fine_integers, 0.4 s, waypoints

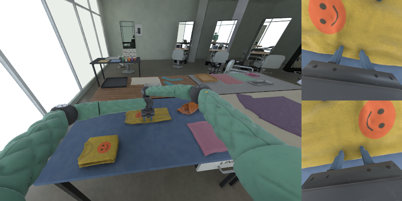R 962 -67 820, -14 0 -99, 0 100 0, 49. L 821 -67 821, 14 0 -99, 1 -100 0, 50. Base. Head -7 33. Camera 156 -11 1475, 83 -10 -55, -12 -99 0
96199,-6715,81969,-56,-30035,17,4948,82142,-6677,82082,-31321,-90,-2200,4972,0,0,0,-1215,5754

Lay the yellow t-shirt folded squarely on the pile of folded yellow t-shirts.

96162,-6687,81436,-58,-30037,18,4443,82220,-6698,81702,-31326,-89,-2198,4371,6,1,4,-1215,5754
